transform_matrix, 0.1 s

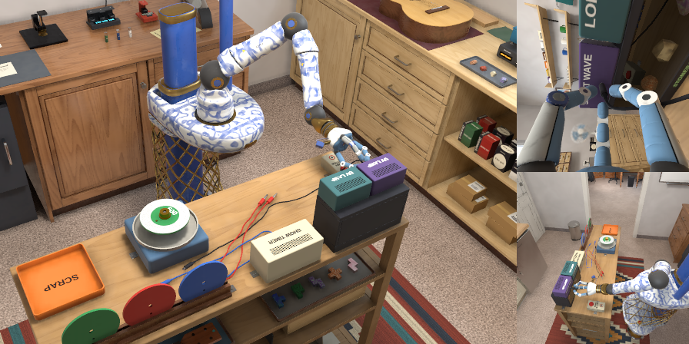R 664 118 179, 99 -13 -11, -6 38 -92, 23, tips 0 -18 147, 17 10 146, -17 11 146. Base. Camera 1528 -1179 1385, -55 53 -64, 66 75 5
matrix: -0.162 -0.056 0.985 0.664 -0.915 0.383 -0.129 0.118 -0.370 -0.922 -0.114 0.179; gripper: 0.023; thumb: 0.000 -0.018 0.147; index: 0.017 0.010 0.146; middle: -0.017 0.011 0.146
base: 0.000 0.000 0.000

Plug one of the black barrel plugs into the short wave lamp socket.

matrix: -0.162 -0.057 0.985 0.663 -0.915 0.383 -0.128 0.119 -0.370 -0.922 -0.114 0.178; gripper: 0.021; index: 0.016 0.009 0.147; middle: -0.017 0.009 0.146
